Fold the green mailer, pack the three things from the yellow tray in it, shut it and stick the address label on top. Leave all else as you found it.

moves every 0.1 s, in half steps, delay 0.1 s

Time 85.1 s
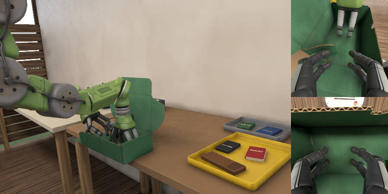C510 R473592473501600501431500572057t518464647i518536646m482537647r482464647e436525406 L443585503558568455439501421047t518531647i518468646m482469646r482531647e365529467

Rr500504500 L422508576497516495500
L420508567501514498500
L417508549503512499500
L422506507e477504493
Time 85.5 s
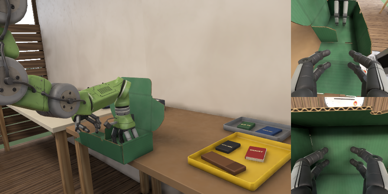C510 R473592473500600501431500572056t518464647i518536647m482536647r482464646e436525406 L426586518556564448430502428046t518531647i518469646m482469646r482531647e366527480

Rm500502500 L436504463e471512451
L462504440e476512436
L491502441
Rr500505501 L523502448
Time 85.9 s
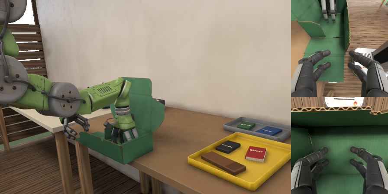C510 R473592473500600501431499572056t518464647i518536647m482536647r482463646e436524406 L415586510555565448430503429046t518531647i518469646m482469646r482531647e361528473

L544502461
L553500492
L552498521
Rr500505501 L554498534500502500500
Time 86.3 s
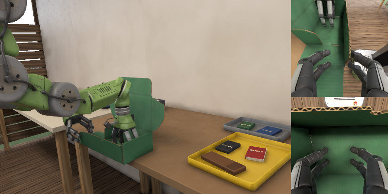C510 R473592473500600501431500572056t518464647i518536647m482537647r482464646e436524406 L423586505555565447429503430046t518531647i518469646m482469646r482531647e361529468

L556498528500504500500
L560498515500506500500t500498500
L562498503500510500500
Ri500503501 L562500490502512501500
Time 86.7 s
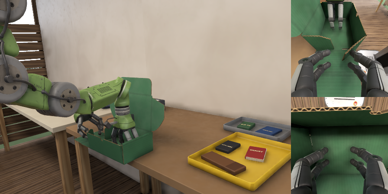C510 R473592473500600500431500572056t518464647i518536647m482537647r482463647e436524406 L435586509552565445426502433048t518533647i518469646m482469646r482531647e367528477

L559500479504514501500t500497499
Rm500500501 L555500467506514506500
L548498461510514509500
L540498452512516508500t500499500
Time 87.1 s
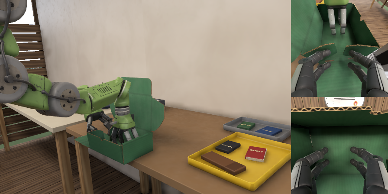C510 R473592473501600500431500572056t518464647i518536646m482537646r482464647e436524406 L446585504544568442419502441045t518530646i518469646m482469646r482531647e374526480

L530500446514516509500
Rm500499501 L518500451510512507500
L506502460507508504500
L500502466505506504500t500501501
